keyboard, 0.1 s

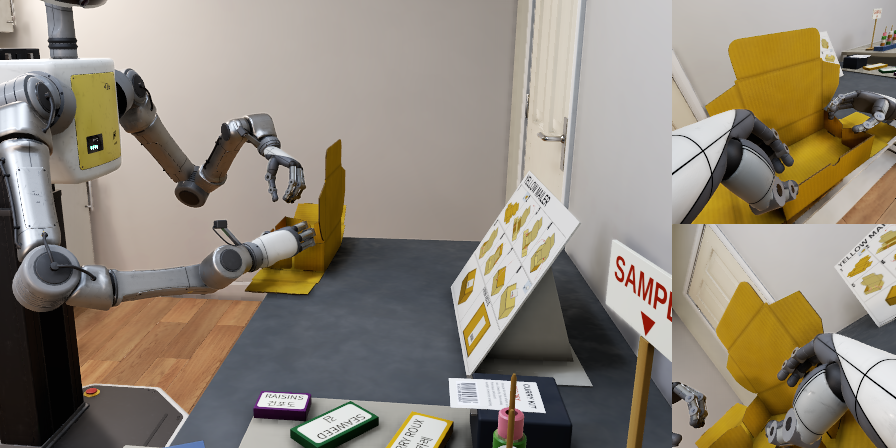R -112 424 1513, 13 13 98, 96 -28 -9, 53, tips 13 17 134, 25 86 135, 7 86 135, -12 86 131. L -148 384 1726, -10 89 -45, -91 9 39, 18, tips 16 -34 133, 24 -69 135, 7 -68 135, -12 -70 131. Base. Camera 1275, 0 26 97, 100 1 0

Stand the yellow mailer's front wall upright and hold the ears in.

R> z5 L> d1 r5 w15 k1 e4 l1 z2 index 1 0 0
